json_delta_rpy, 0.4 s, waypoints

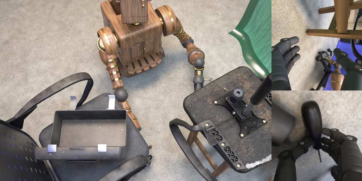R 803 -294 34, 40 0 -92, 87 32 38, 17, tips 0 -18 144, 23 19 146, 0 16 146, -23 17 146. L 576 233 256, 78 -38 -51, 37 -39 85, 79, tips 0 49 145, 23 -48 146, 0 -48 147, -23 -48 147. Camera 1211 -433 2043, -43 14 -89, 40 91 -5

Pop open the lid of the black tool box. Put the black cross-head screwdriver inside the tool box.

{"right": {"position": {"x": 9.0, "y": 0.3, "z": 45.4}, "grip": 0.02, "thumb": {"thumb_x": 0.0, "thumb_y": 11.0, "thumb_z": -3.6}, "index": {"index_x": 0.0, "index_y": -7.0, "index_z": -2.0}, "middle": {"middle_x": 0.0, "middle_y": -5.3, "middle_z": -1.9}, "ring": {"ring_x": 0.0, "ring_y": -5.4, "ring_z": -1.9}}, "left": {"thumb": {"thumb_x": 0.0, "thumb_y": 0.4, "thumb_z": 0.0}}}
